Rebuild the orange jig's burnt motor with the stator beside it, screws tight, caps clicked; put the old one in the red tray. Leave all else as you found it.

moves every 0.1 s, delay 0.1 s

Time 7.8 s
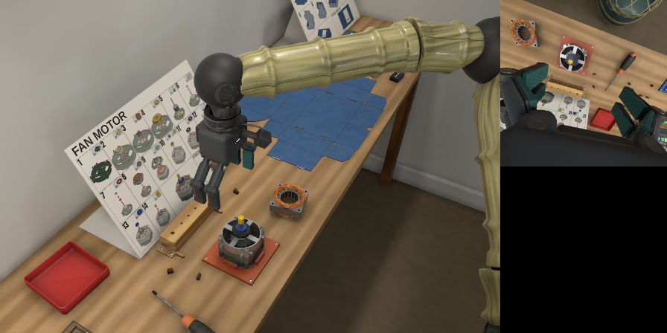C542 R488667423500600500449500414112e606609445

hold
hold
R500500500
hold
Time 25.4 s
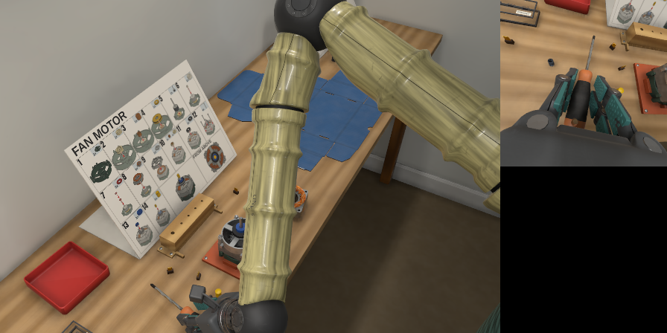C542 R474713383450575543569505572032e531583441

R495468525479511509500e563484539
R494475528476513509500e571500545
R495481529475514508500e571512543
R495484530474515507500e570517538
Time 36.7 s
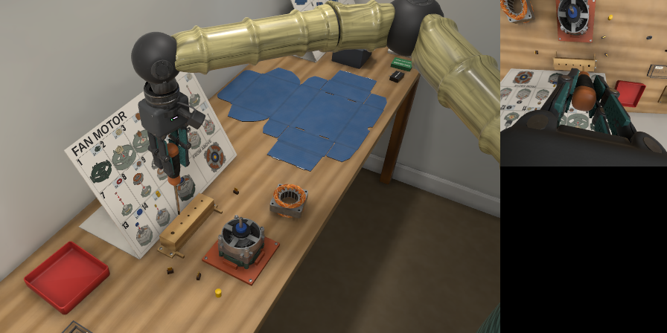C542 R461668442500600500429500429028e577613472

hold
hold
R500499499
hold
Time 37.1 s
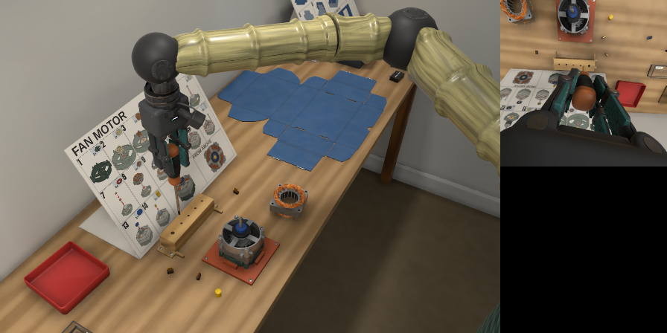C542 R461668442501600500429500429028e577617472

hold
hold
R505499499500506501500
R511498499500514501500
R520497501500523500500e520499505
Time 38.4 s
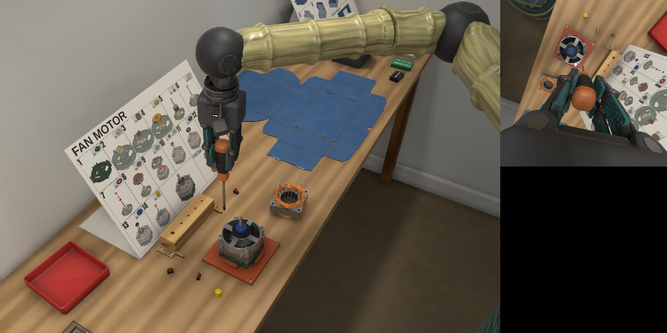C542 R490666442498600501409498542028e607617476

R508509501500511500500
R502508499
hold
hold
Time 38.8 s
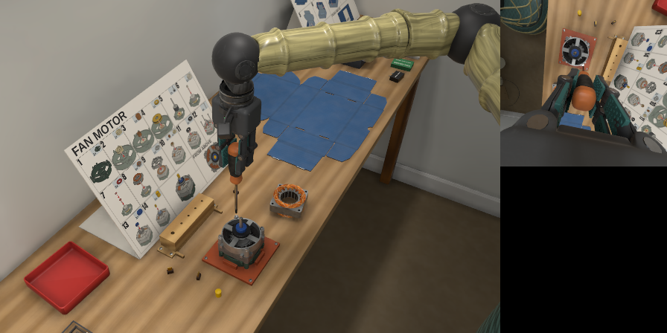C542 R493669443498600501417498556028e609617476

hold
R499501499500500499500
R498504498
R499506498499500499500
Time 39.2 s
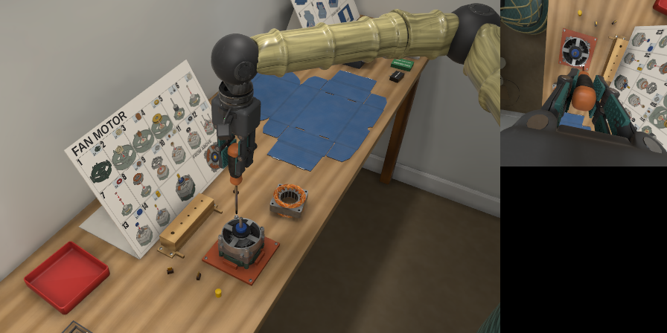C542 R493670443499600501417499556028e608617476

R500505499500496500500
R500503499500479500500
R500502499500460500500e499504500
R500502500500450500500
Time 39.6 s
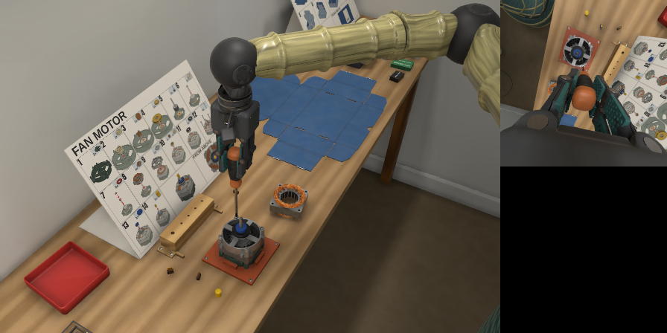C542 R493671442500600500404500527028e608618476

R500502500500448500500e501501500
R500502500500448500500
R500502499500449500500
R500502500500448500500e500504500
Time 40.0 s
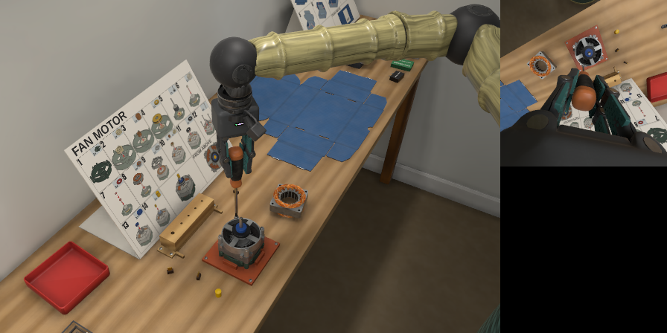C542 R493671442500600499412500452028e608617476

R500502499500448500500
R500502500500448500500e499503500
R499502500500448500500
R499502500500448500500e499502500
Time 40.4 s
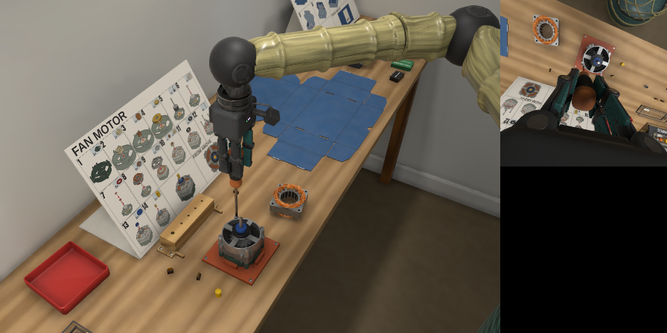C542 R493671443500600499471499404028e608618476

R499502499500448500500
R500502499500448501500e501503500
R500502499499448501500
R500502500499449500500e500502500
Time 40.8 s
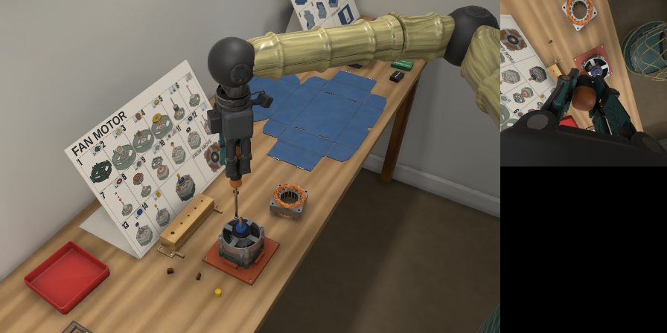C542 R493671442501600500547499412028e608618476

R499502499499449500500
R500501499500448500500e500503500
R500501499500448500500
R500501500499449500500
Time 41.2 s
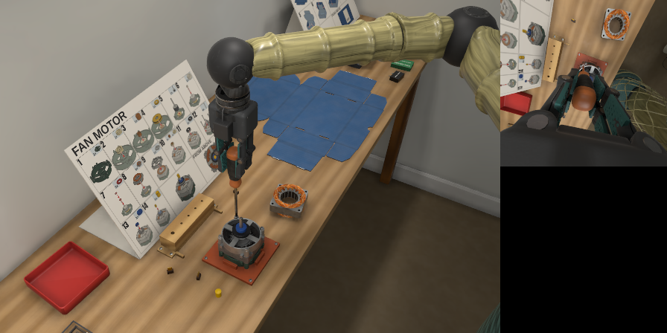C542 R493671442501600500595499469028e607619476

R500501500499448500500
R500501499500449500500e502506501
R500501499500448500500
R500501499499448500500e501502500
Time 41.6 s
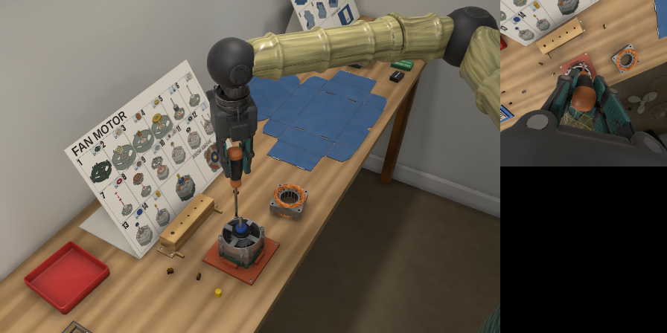C542 R493671442501600501589499545028e607619476

R500501499499449500500
R500501499500450500500e500503500
R500497500499465500500
R500491500499486500500
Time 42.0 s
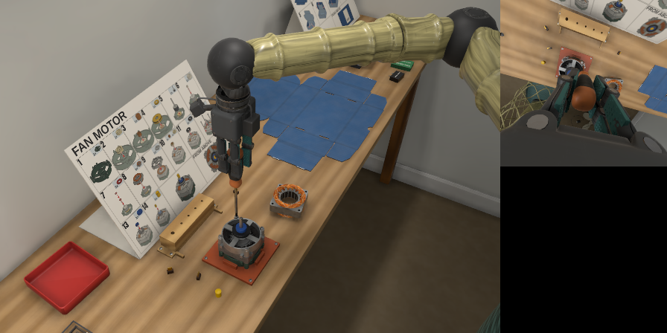C542 R493671442501600501541499591028e607619476

R500490499500509500500
R500494498500528500500e499500500
R499498499500541500500e500500500
R500500500500548500500
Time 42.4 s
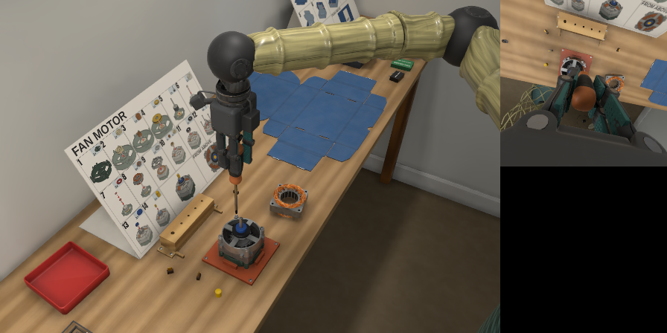C542 R493668442501600500570499572028e607618476

R500500500500550500500e500499500
R500499500500551500500
R500500499500552500500e500502500
R500499499501552500500
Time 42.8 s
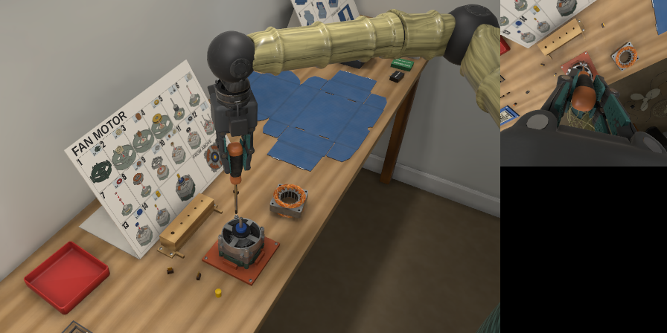C542 R493668442501600499600499503028e608618476

R500500500500551500500e501499500
R500499500500551500500
R500500499500552500500e500501500
R500499499500552500500
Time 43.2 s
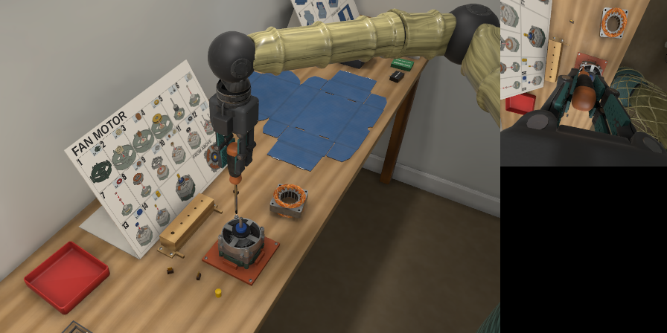C542 R493668442500600499573499431028e608618476

R500500499500551500500e500501500
R500499500500551500500
R500500499500552500500e500501500
R500499499500552500500
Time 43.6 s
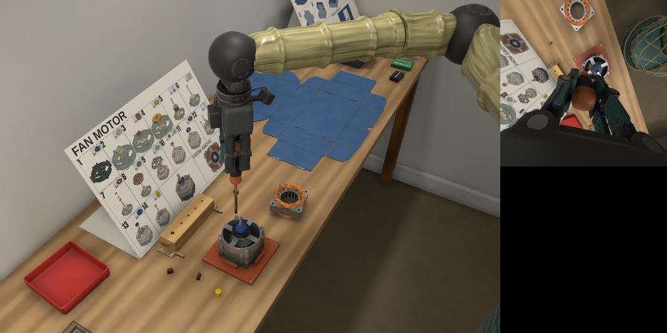C542 R493669443500600499504499400028e608618476

R500499499500551500500
R500499499499551500500e501499500
R500499499499552500500
R500500499500552500500e500501500
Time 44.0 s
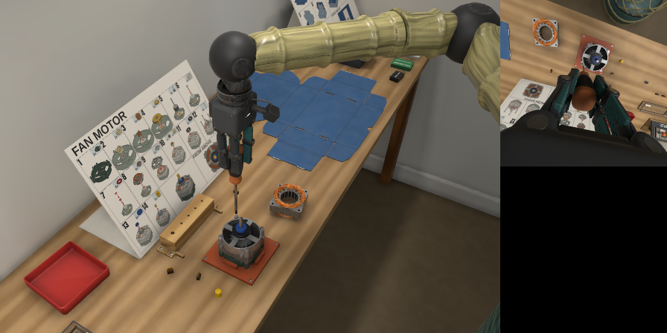C542 R493669442500600499433499426028e608617476

R500499499500552500500
R500499499500551500500e500501500
R500499499500551500500
R500500499500551500500e500498500
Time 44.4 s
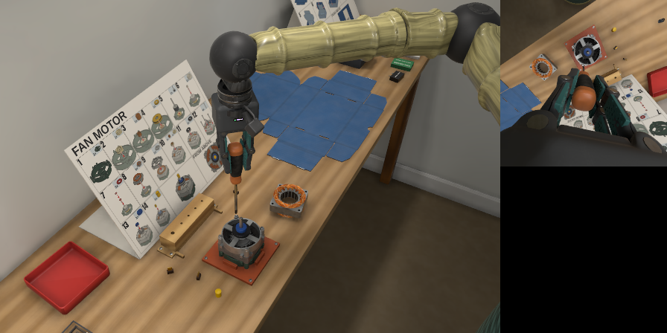C542 R493669442500600500400500496028e608617476

R499499499500551500500e499500500
R500499499500536500500
R500500499500515500500
hold
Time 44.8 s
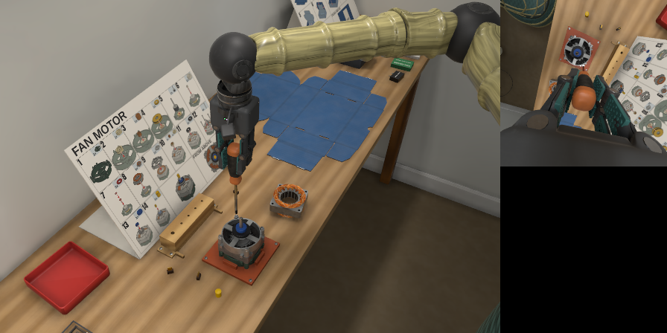C542 R493669442500600500411500546028e608616476

hold
R500502499
R500505499501500500500
R500507500
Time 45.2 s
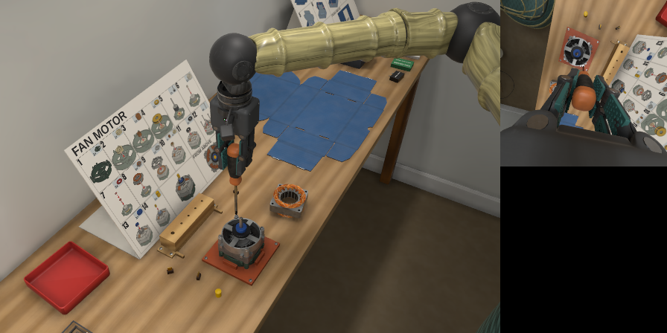C542 R493670442500600501411499546028e608617476

R500506499500497499500
R500503499500479499500
R500502499500460500500e500504500
R500502500500451500500
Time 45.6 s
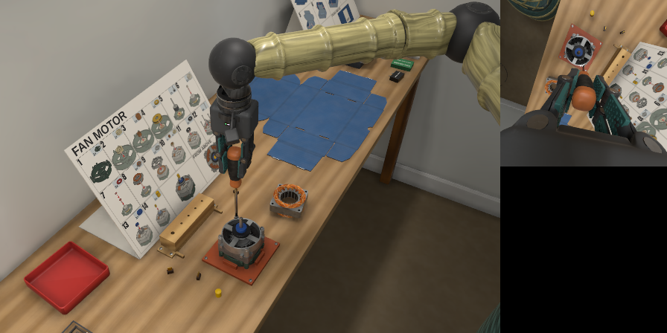C542 R493671442500600501401500517028e608617476

R500502500500450500500
R500502500500450500500e501502500
R500502500500449500500
R500502500500449500500e500504500
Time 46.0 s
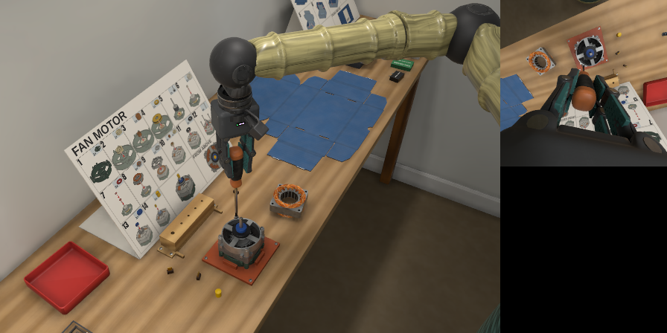C542 R493671442500600500416500445028e608617476

R500502500500449500500
R500502499500449500500
R500502499500449500500e500502500
R499502499500449500500
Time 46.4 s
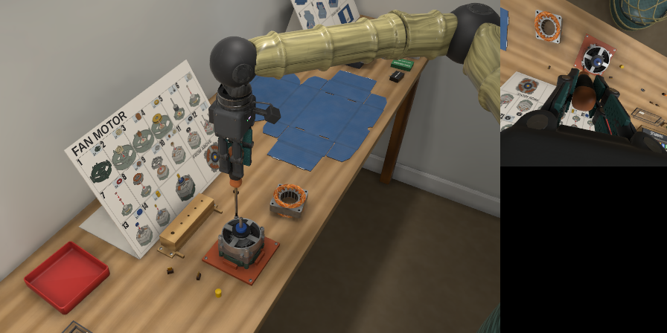C542 R493671442500600500477500403028e608617476

R499502500500449500500e499503500
R500502500500449500500
R500502499500449500500e500501500
R500502499500449500500
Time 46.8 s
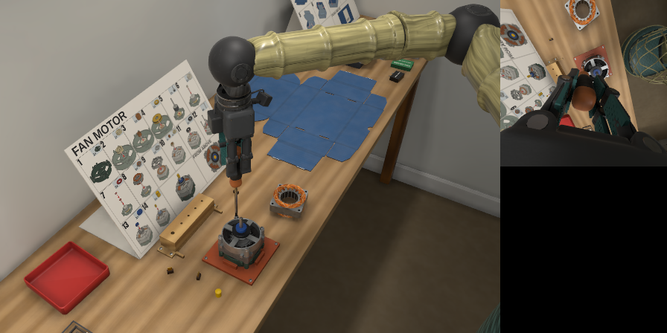C542 R493671442500600500550499414028e608618476

R499502499500449500500
R499502500500450500500e499503500
R500502500500449500500
R500502500500449500500e500504500
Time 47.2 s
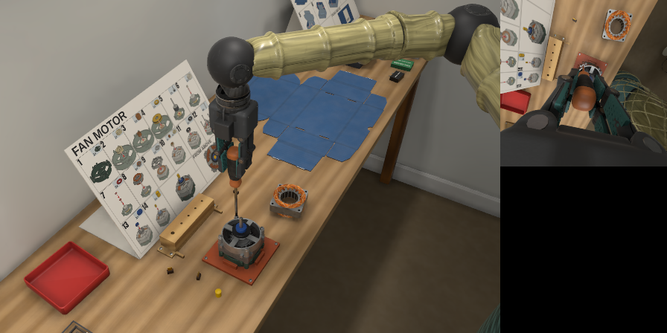C542 R493671442501600500596499472028e607618476

R500502499500450500500
R500502499500450500500e500502500
R500502500499449500500
R500502500499449500500e500503500
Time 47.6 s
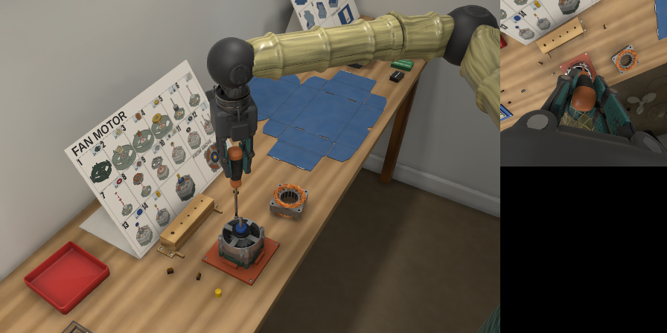C542 R493671442501600500589499545028e607618476

R500502499500449500500
R500501499500450500500e501501500
R500497500499464500500
R500492500
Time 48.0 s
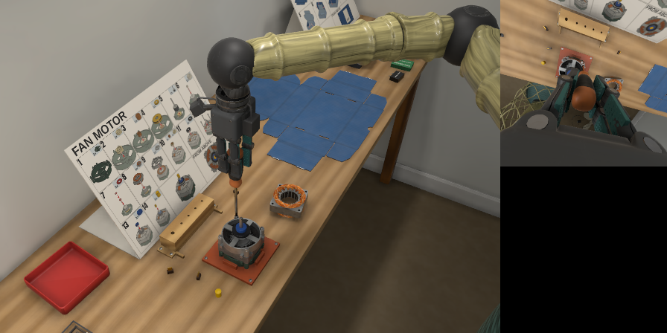C542 R493671442501600501541499591028e607618476

R500490499500509500500
R501495499500528500500e500501500
R500498499500541500500e500502500
R500500500500548500500
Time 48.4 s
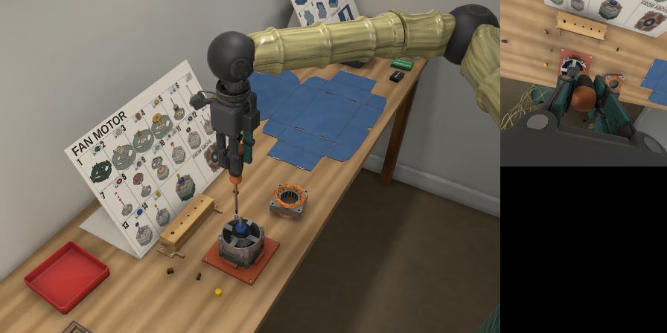C542 R493668442501600500570499571028e607618476

R499500500500550500500e500498500
R499499500500551500500
R500499499501551500500e499502500
R500499499501552500500
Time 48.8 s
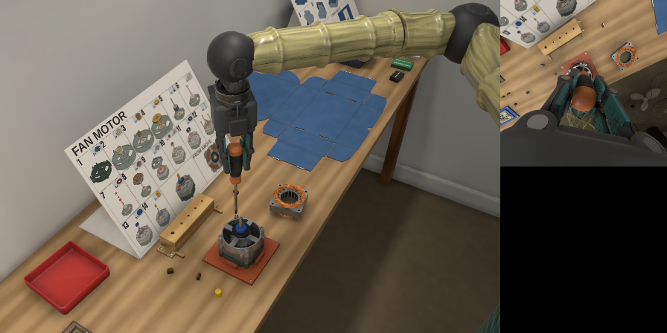C542 R493668442501600500600499503028e607617476

R500500499500552500500
R500499500500552500500e501499500
R500499500500551500500
R500500499500551500500e501500500
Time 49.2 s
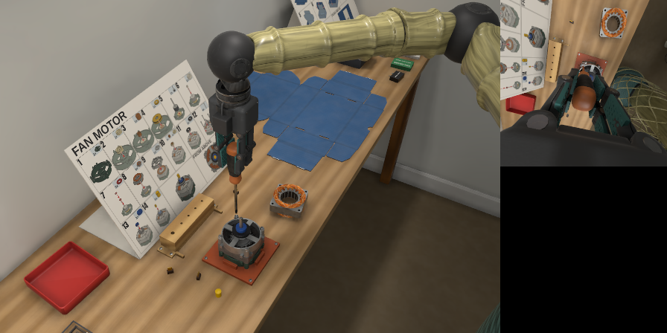C542 R493668443501600500573499431028e608617476

R500499499500551500500
R501500499500552500500e501500500
R500499499500552501500
R500500499500552500500e500500500
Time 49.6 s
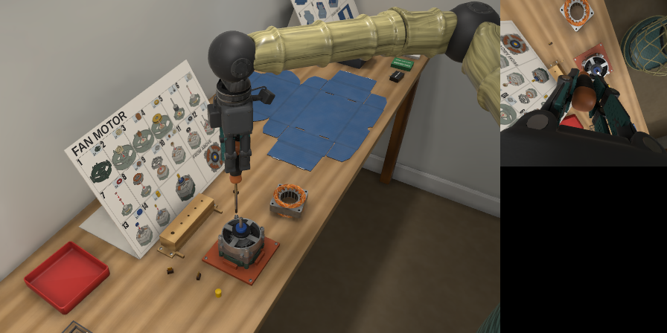C542 R493668443500600500503500400027e608616476

R500499499500551500500
R500499499500551500500e500500500
R500499499500552500500
R500500499500552500500e499502500
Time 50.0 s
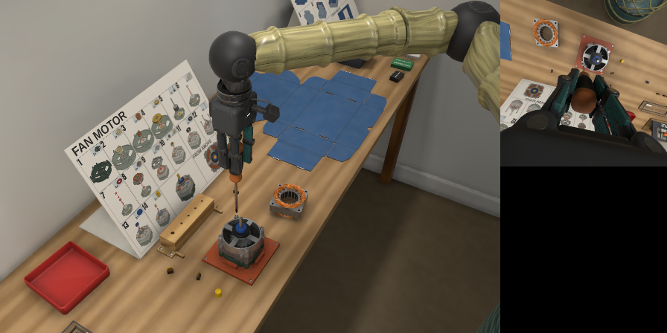C542 R493668442500600500432500426027e608616476

R500500499500552500500
R500500499500551500500e500499500
R500499499500551500500
R500499499500552500500e500499500
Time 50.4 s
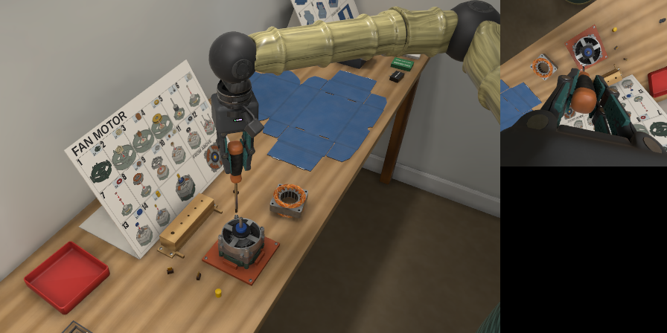C542 R493669442500600500400500495027e608615476

R499499499501551501500
R500499499501536500500e499500500
R500499499500515500500
hold
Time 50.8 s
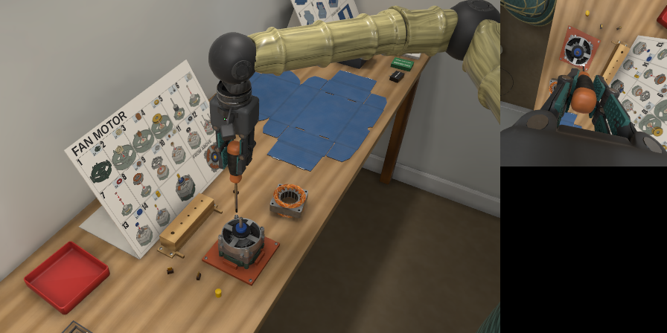C542 R493669442500600501411500545027e608615476

R500499500500501500500
hold
hold
R500503499
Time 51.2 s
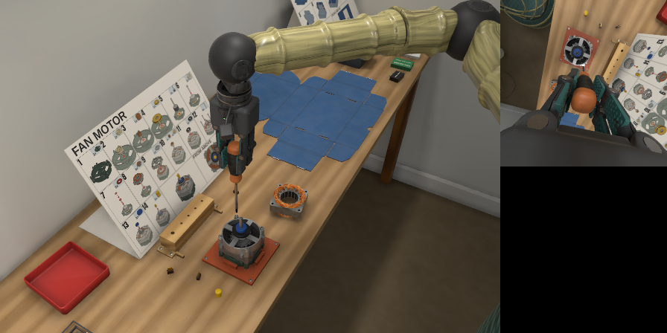C542 R493669442500600501411500546027e608615476

R500507499
R500509499
R500507499501499500500
R500504499501485500500e499504500
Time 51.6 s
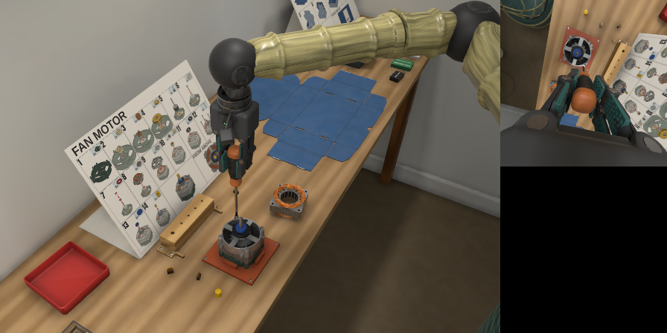C542 R493672442500600501411500546027e608616476

R500502500500465500500e501503500
R500502500500453500500
R500502500500450500500e501503500
R500502500500450500500
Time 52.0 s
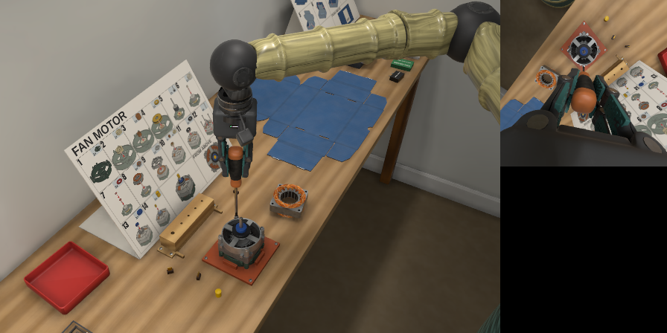C542 R493672442499600501401500485027e608617476

R500501500500450500500e501503500
R500501500501449500500
R499501499501449500500
R499501500501449500500e500501500
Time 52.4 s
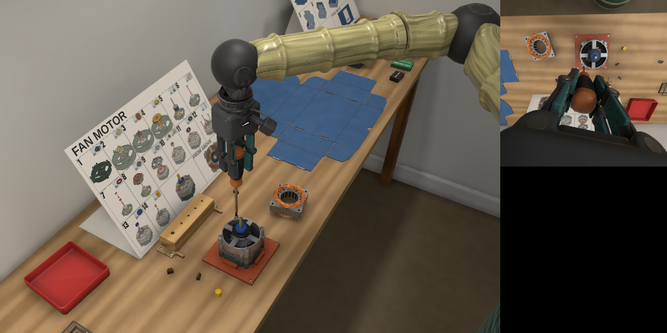C542 R493672443499600500439500421027e609617476

R499501500501450500500
R499501500500450500500e500501500
R500501500500450500500
R500501499501450500500e499504500
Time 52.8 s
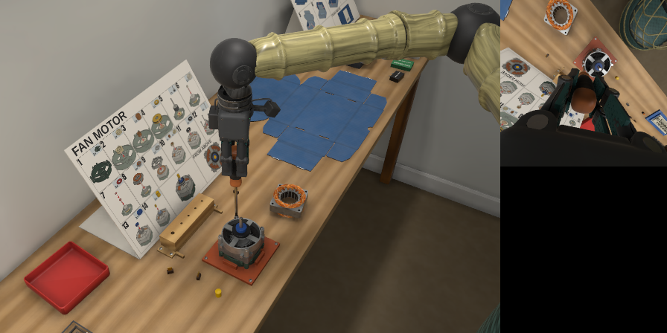C542 R493672443499600499510499400027e609617476

R500501499501450500500
R499501499500450500500
R499501500500450500500e499501500
R499501499500450500500
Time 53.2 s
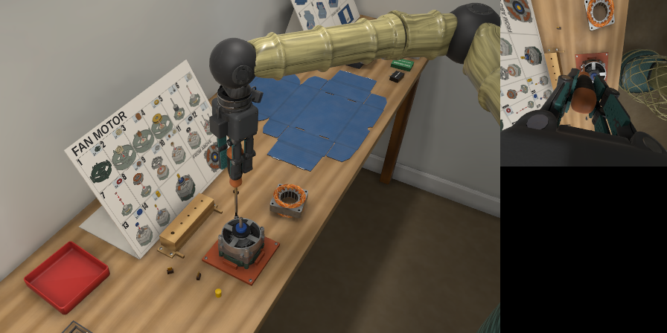C542 R493672443500600499575499434027e608617476

R500501499500449500500e499503500
R500501499500449500500
R500501500500450500500e500501500
R500501499500450500500
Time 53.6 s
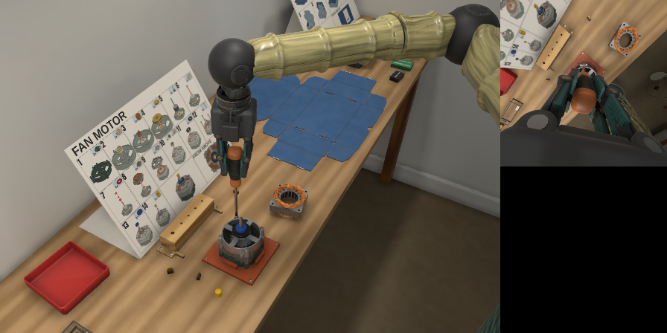C542 R493672442501600499600499505027e608618476

R500501499500450500500e499503500
R499501499500450500500
R499501500500450500500e499502500
R500501499500450500500
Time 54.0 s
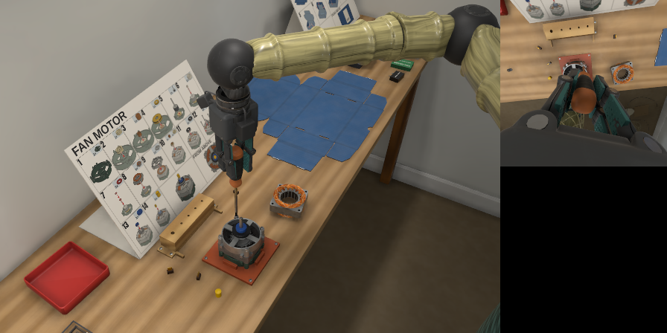C542 R493672442501600500569499572027e607618476

R500498499500459500500
R500493500500480500500
R500489500500503500500e500498500
R500493499500523500500e500500500
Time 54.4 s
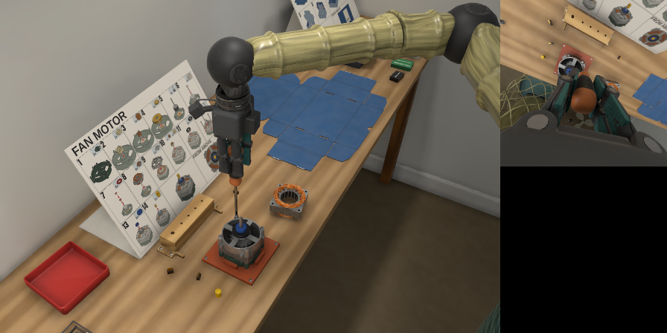C542 R493669442501600500543499590027e607617476

R500498499500538500500e500500500
R499499500500547500500
R500499500500550500500e500501500
R500499499500551500500
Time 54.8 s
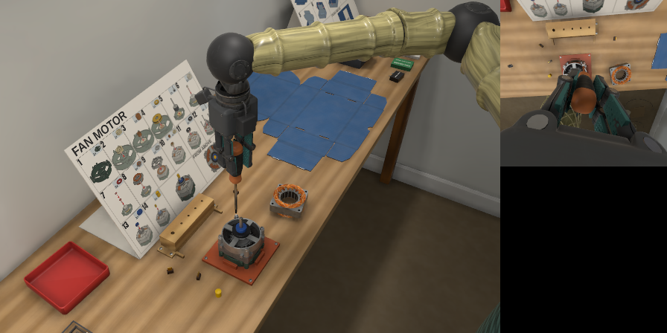C542 R493669442501600500589499546027e607617476

R500500499500552500500e501499500
R500499500500551501500
R500500500500551500500e501500500
R500499499500551500500
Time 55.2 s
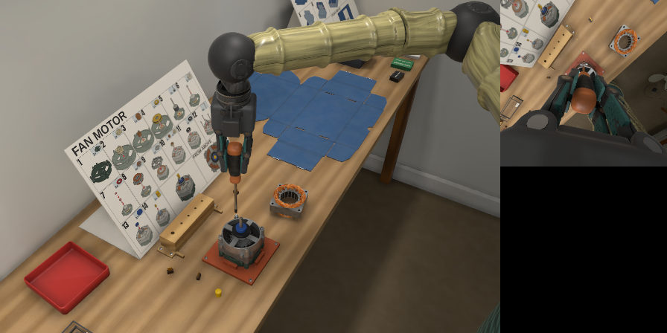C542 R493669443500600499596499470027e608616476

R500500499500552500500e500502500
R500500499500552500500
R500500499500552500500e501499500
R500499499500551501500
